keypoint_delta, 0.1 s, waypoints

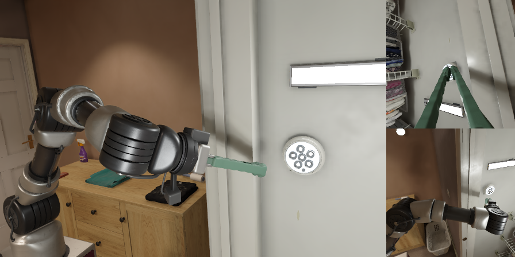R 110 192 510, 81 37 46, -51 5 86, 0. Camera 1609, -1 20 98, 100 7 0

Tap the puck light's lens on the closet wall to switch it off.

R553517500508486498509485499
